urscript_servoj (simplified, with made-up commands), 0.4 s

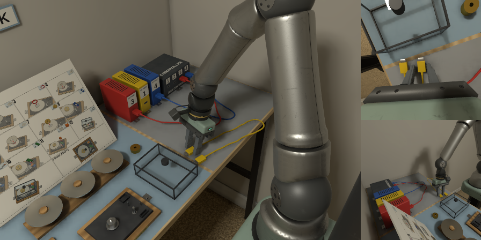R joints 41 21 20 130 9 32 -106, 401 -101 19, 5 20 -98, 97 -24 0, 30. Torso joints 437. Base. Camera -43 452 725, 51 -58 -64, -78 -63 -5
servoj([0.7125, 0.3749, 0.3524, 2.2679, 0.1621, 0.5536, -1.8474])
rq_move(186)
set_torso([0.437])
set_base([0.000, 0.000, 0.0000])

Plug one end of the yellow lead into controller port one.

servoj([0.7117, 0.3816, 0.3522, 2.2715, 0.1604, 0.5433, -1.8470])
rq_move(255)
set_base([0.000, 0.000, 0.0001])
